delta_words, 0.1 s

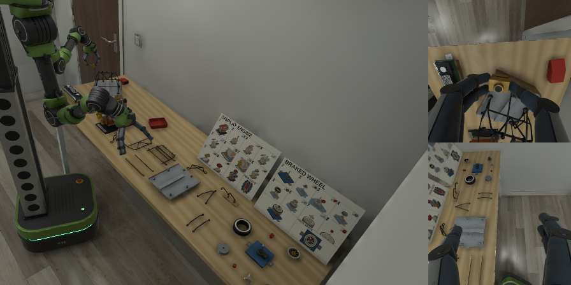R -196 812 1002, 50 77 -40, -62 0 -78, 126, tips 0 -75 146, 12 74 147, -12 74 147. L -715 984 2040, 5 100 -6, 80 0 59, 28, tips 0 22 145, 12 -23 146, -12 -24 147. Base. Camera 1153, 10 60 80, 99 -16 0

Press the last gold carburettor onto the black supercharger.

R right 0t500500500i500500500m500500500 L right 14 up 67 near 25 cw 10 close 15t500484494i500513496m500515495 B500500500
